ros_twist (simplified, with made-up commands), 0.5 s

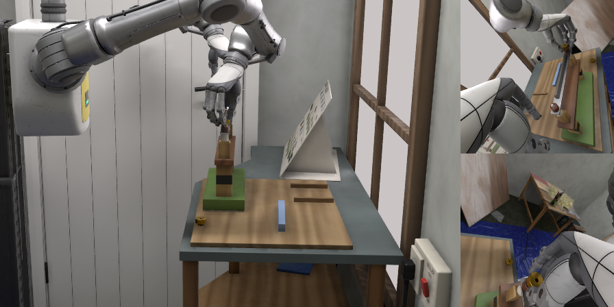R 490 -108 255, 0 0 -100, -73 -68 0, 19, tips 16 33 134, 26 67 136, 6 69 136, -11 61 131. L 524 202 306, 0 0 -100, -50 87 0, 20, tips 14 -26 134, 16 -76 135, 7 -47 80, -11 -43 71. Camera 232 -1849 609, 15 96 -25, 99 -15 1

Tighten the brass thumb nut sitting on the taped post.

right_twist: {linear: {x: -0.001, y: -0.002, z: 0.002}, angular: {x: 0.00, y: 0.00, z: -0.83}}
right_gripper: {position: 0.004}
right_thumb: {thumb_x: -0.002, thumb_y: -0.015, thumb_z: 0.010}
right_index: {index_x: 0.001, index_y: 0.010, index_z: 0.006}
right_middle: {middle_x: 0.001, middle_y: 0.006, middle_z: 0.002}
right_ring: {ring_x: 0.000, ring_y: 0.000, ring_z: 0.000}
left_twist: {linear: {x: 0.000, y: 0.000, z: 0.000}, angular: {x: 0.00, y: 0.00, z: 0.00}}
left_gripper: {position: 0.020}
left_thumb: {thumb_x: 0.000, thumb_y: 0.000, thumb_z: 0.000}
left_index: {index_x: 0.000, index_y: 0.000, index_z: 0.000}
left_middle: {middle_x: 0.000, middle_y: 0.000, middle_z: 0.000}
left_ring: {ring_x: 0.000, ring_y: 0.000, ring_z: 0.000}
